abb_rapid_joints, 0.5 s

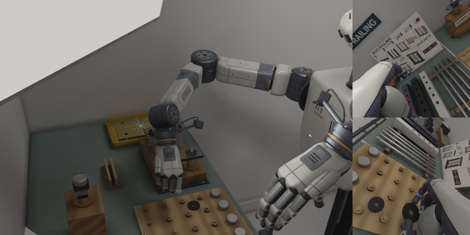R joints 95 39 -101 91 117 -52 -40, 561 -80 880, 0 0 -100, 14 99 0, 20, tips 17 22 107, 17 70 108, 6 43 67, -10 41 60, -21 41 54. L joints 107 68 -63 116 87 -101 46, 460 306 1135, 0 0 -100, -100 0 0, 96, tips 15 12 123, 21 -106 124, 4 -106 125, -13 -107 122, -28 -104 102. Torso joints 594. Base. Camera 798 692 1596, -26 -83 -50, -96 30 0
T_ROB_R: MoveAbsJ [95.2,38.5,-100.8,90.6,116.9,-51.8,-39.9], vmax, fine, tool0;
T_ROB_R: g_MoveTo 19.7;
T_ROB_R: Set_thumb [17.2,22.0,106.9];
T_ROB_R: Set_index [16.8,69.8,108.0];
T_ROB_R: Set_middle [6.1,43.5,66.8];
T_ROB_R: Set_ring [-9.7,41.5,59.7];
T_ROB_R: Set_little [-21.3,40.9,53.7];
T_ROB_L: MoveAbsJ [106.7,68.1,-62.7,116.3,87.0,-100.7,46.2], vmax, fine, tool0;
T_ROB_L: g_MoveTo 96.0;
T_ROB_L: Set_thumb [15.1,12.0,123.1];
T_ROB_L: Set_index [21.1,-105.7,124.2];
T_ROB_L: Set_middle [4.0,-106.2,125.3];
T_ROB_L: Set_ring [-12.5,-106.9,121.5];
T_ROB_L: Set_little [-28.1,-104.4,102.2];
Set_torso [593.7];
Set_base [0.0,0.0,0.0];

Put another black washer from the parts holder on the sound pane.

T_ROB_R: MoveAbsJ [108.0,54.8,-107.6,103.9,105.6,-48.4,-10.2], vmax, fine, tool0;
T_ROB_R: g_MoveTo 4.8;
T_ROB_R: Set_thumb [17.1,23.7,106.0];
T_ROB_R: Set_index [17.9,66.0,106.6];
T_ROB_R: Set_middle [6.1,43.5,66.7];
T_ROB_R: Set_ring [-9.8,41.6,59.6];
T_ROB_R: Set_little [-20.9,40.9,53.5];
T_ROB_L: MoveAbsJ [106.8,68.0,-62.7,116.1,87.0,-100.8,46.1], vmax, fine, tool0;
Set_torso [592.1];
Set_base [0.0,0.1,0.0];
